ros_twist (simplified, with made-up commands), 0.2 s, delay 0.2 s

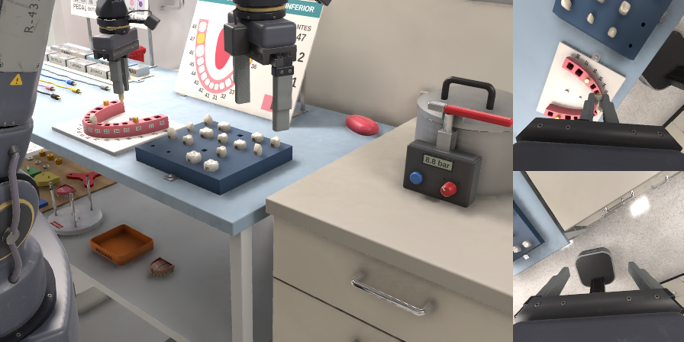R 443 -139 253, 0 1 -100, -12 -99 -1, 110. L 451 447 132, 0 0 -100, -77 -64 0, 14. Base. Camera 35 -781 511, 48 77 -42, 85 -53 -1

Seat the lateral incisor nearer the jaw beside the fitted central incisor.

right_twist: {linear: {x: 0.000, y: 0.002, z: 0.000}, angular: {x: 0.00, y: 0.00, z: 0.00}}
right_gripper: {position: 0.110}
left_twist: {linear: {x: -0.039, y: 0.037, z: -0.085}, angular: {x: 0.00, y: -0.01, z: 0.04}}
left_gripper: {position: 0.000}
cmd_vel: {linear: {x: 0.000, y: 0.000}, angular: {z: 0.00}}
